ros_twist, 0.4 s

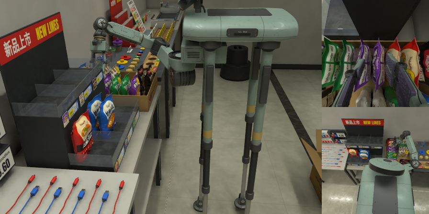R 690 -110 1002, 0 50 -87, 100 0 0, 46. Base. Camera 141 1416 1568, 12 -88 -46, -99 -12 -3

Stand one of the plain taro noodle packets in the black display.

twist: {linear: {x: 0.000, y: 0.000, z: 0.000}, angular: {x: 0.00, y: 0.00, z: 0.00}}
gripper: {position: 0.045}
cmd_vel: {linear: {x: 0.030, y: 0.022}, angular: {z: -0.015}}
